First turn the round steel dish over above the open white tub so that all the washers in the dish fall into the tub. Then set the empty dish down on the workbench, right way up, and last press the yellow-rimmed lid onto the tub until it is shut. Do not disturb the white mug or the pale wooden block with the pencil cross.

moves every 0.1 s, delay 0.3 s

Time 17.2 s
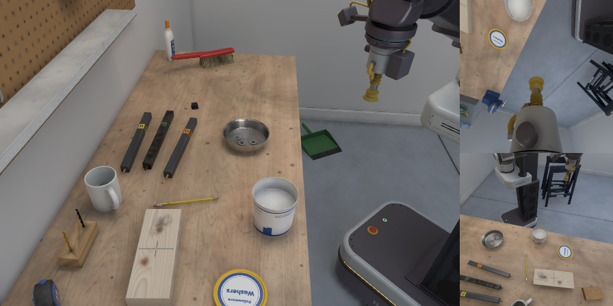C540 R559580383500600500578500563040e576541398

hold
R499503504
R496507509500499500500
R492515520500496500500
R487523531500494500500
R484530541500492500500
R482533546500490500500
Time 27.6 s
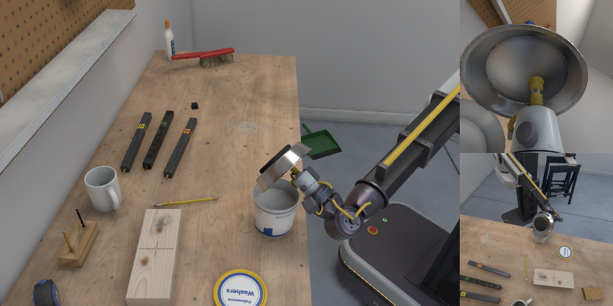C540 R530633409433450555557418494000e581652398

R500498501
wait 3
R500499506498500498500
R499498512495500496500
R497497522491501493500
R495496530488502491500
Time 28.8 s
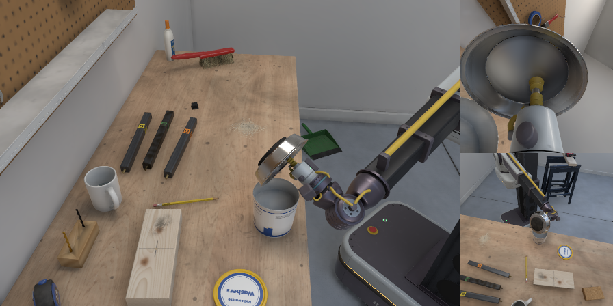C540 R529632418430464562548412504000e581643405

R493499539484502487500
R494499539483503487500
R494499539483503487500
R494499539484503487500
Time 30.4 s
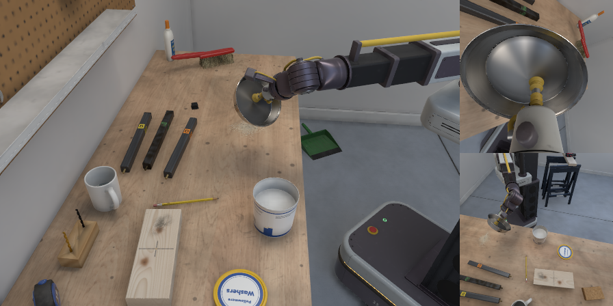C540 R519636478452569555495436577000e564604462

R497533519483503487500
R498535516483502487500
R498536512483502488500
R498537509484503487500
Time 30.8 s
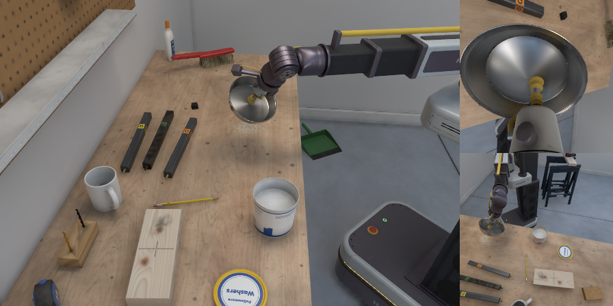C540 R517647488468586539489455589000e556607477

R499538505484503487500
R500538503484503487500
R501537501485502489500
R500535501488502491500
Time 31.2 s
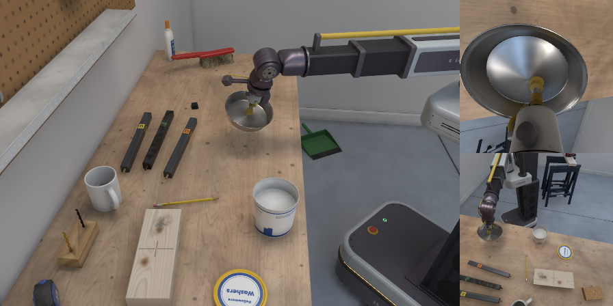C540 R516662493485597519486479597000e547616488

R500530500493501494500
R500524500
R500515499499500500500
R500509500
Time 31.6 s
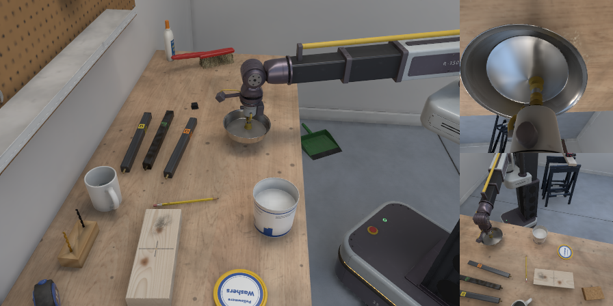C540 R516676493499600501487499599000e541627495

hold
R501502500500500500530
hold
hold
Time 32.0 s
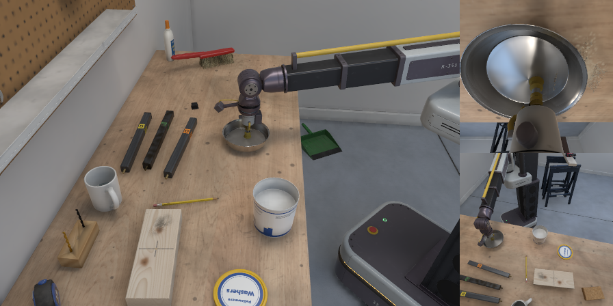C540 R516682493500600500488500599000e541631495

hold
hold
hold
hold
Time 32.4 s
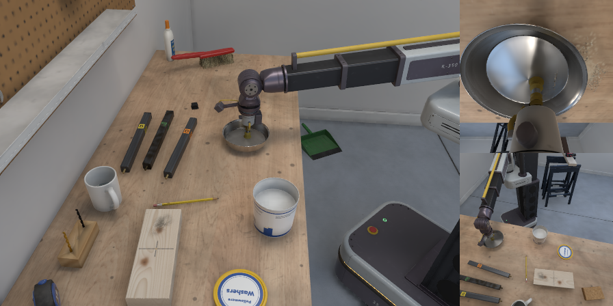C540 R516683493500600500488500599040e541632495

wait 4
R500501500
hold
hold
hold
R500495500
R500487500
R500470499
R500454497
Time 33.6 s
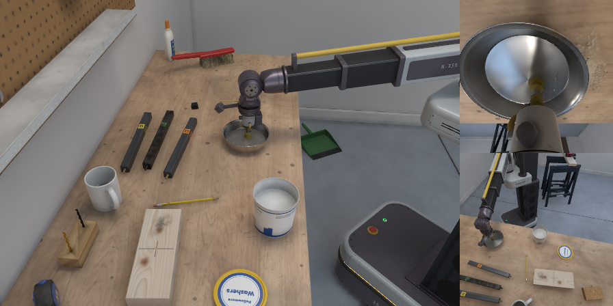C540 R516682493500600500488500599040e541631495

R499444490500499500500
R499444481500498500500
R498453467500497500500
R498463454500496500500
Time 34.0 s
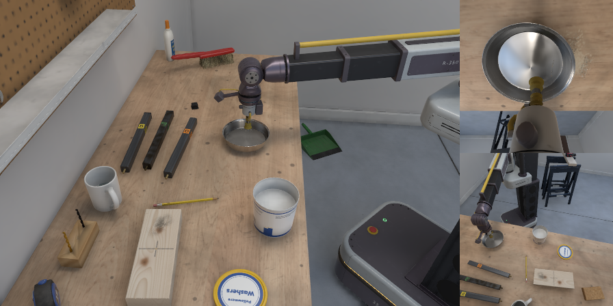C540 R516667492500600500487500599040e541618494

R498477444500495500500
R497488440500494500500
R497496439500494500500
R497499438500494500500
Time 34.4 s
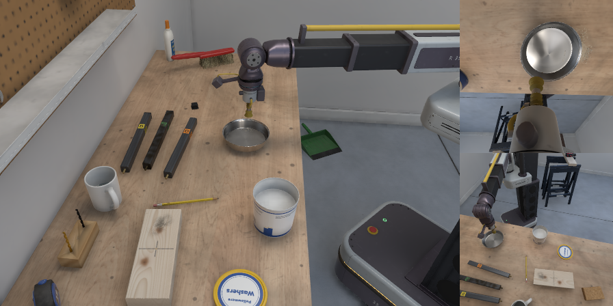C540 R515652476500600500482500598040e540605480

R497500437500494500500
R497500438500493500500
R497500437499493500500
R497500438499493500500
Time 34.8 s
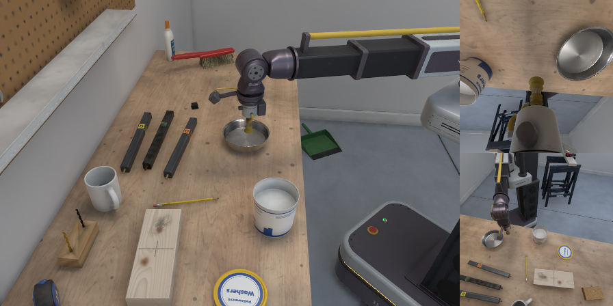C540 R514650452500600501474499597040e538604458

R497500438499493500500
R497500438500493500500
R498500437500493500500
R498499437500493500500
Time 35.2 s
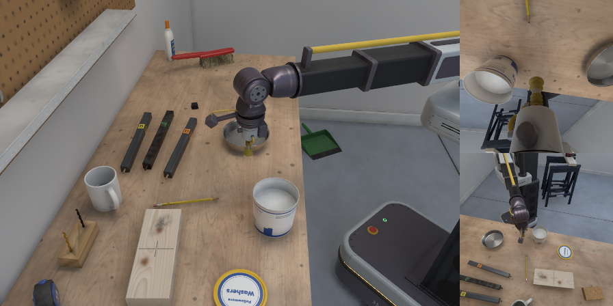C540 R513650427500600500465500594040e536604437

R497500438500493500500
R497500438500494500500
R497501439499494500500
R497503438499494500500
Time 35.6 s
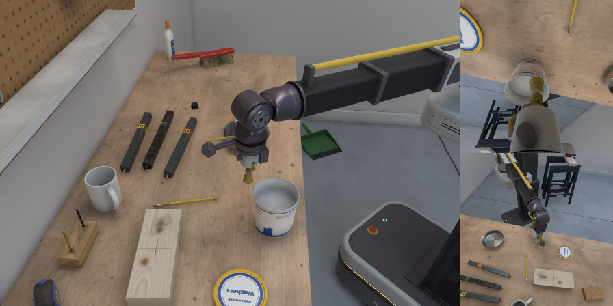C540 R512650403500600500456499590040e534603414

R497508439500494500500
R497514440500495500500
R498522445500496500500
R498527453499496500500
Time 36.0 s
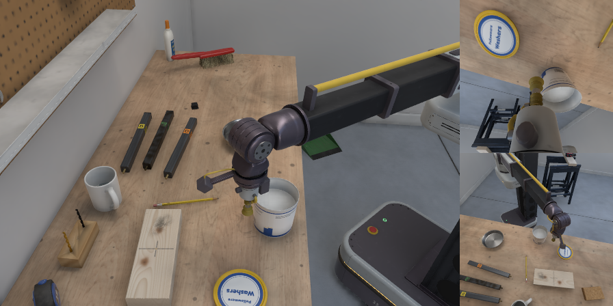C540 R510652379500600500449500586040e531605392

R498526467
R499519479
R500510491500499500500
hold
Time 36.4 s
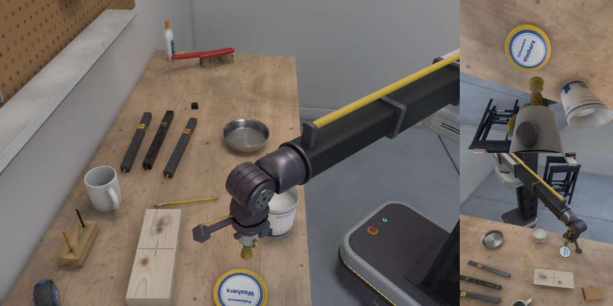C540 R509661360500600500445500583040e529613375

hold
hold
R500500501
hold
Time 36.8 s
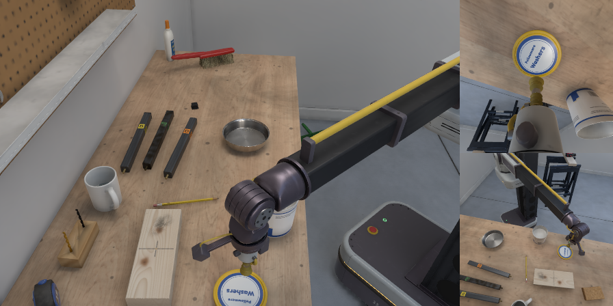C540 R509664357500600500444500583040e529615373

R500500501
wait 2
R499505500
R497512499500500500460
R495524499
R494532498
R495534498
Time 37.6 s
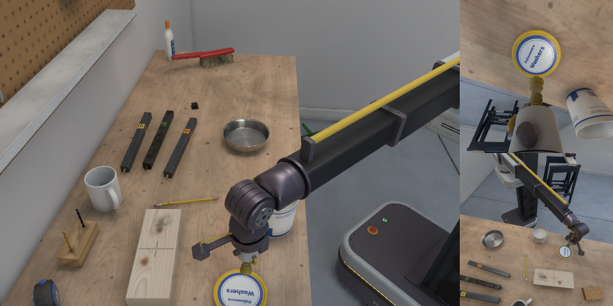C540 R509665358500600500444500583040e529617373

R497531499
R499523500
R500518500
R500512500
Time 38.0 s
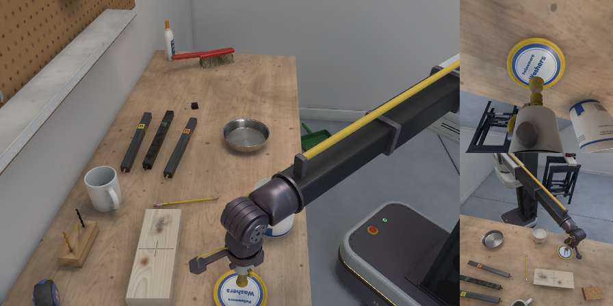C540 R507677357500600500444500583000e527628372

R500508500
hold
hold
R500499500
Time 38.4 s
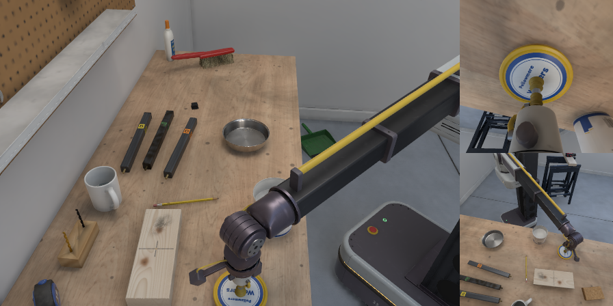C540 R507684357500600500444500583000e527633372

R500492500
R500474500
R500456501
R501444502
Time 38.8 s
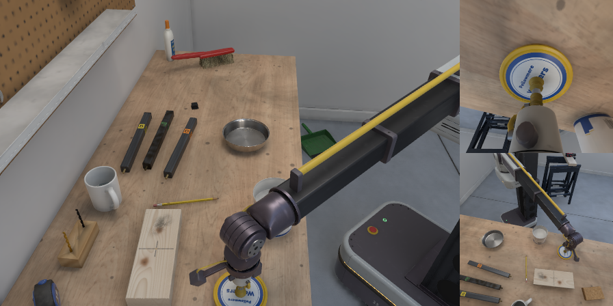C540 R507683357500600500444500583000e527632372

R502441504
R506444514
R512450526
R518467541
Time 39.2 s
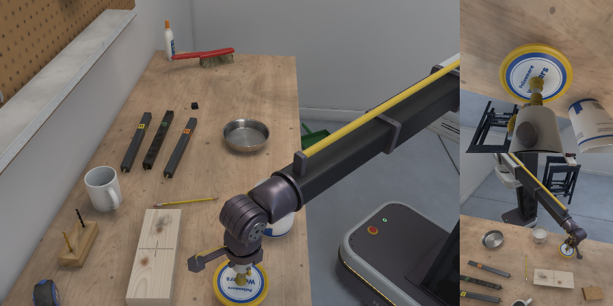C540 R507667357500600500444500583000e527615373

R523483550
R524496555
R524501556
R525503556
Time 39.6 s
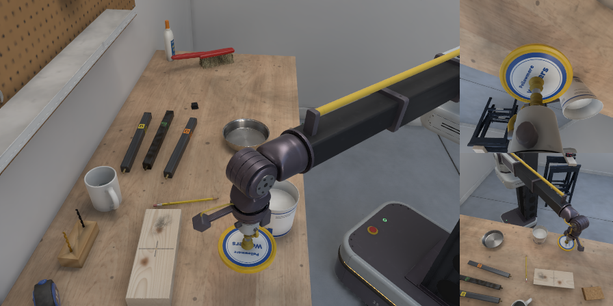C540 R512650369500600500444500583000e534603386

R525504555
R523504551
R519503543
R513501530
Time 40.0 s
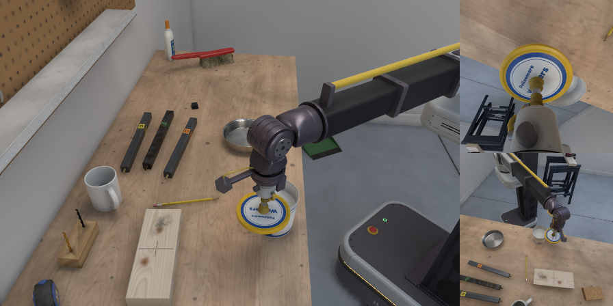C540 R522650390500600500444500583000e544603406

R507501517
R503500507
hold
hold
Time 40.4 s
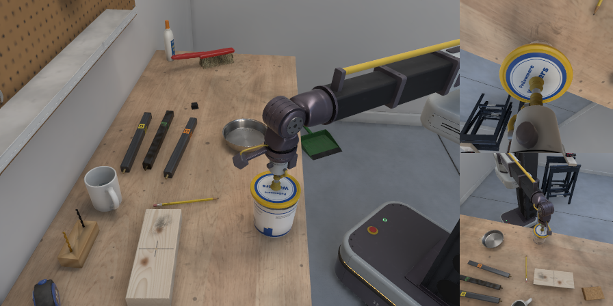C540 R529651405500600500444500583000e550604418

R500500500
hold
R500503500
R500507500
R500510501
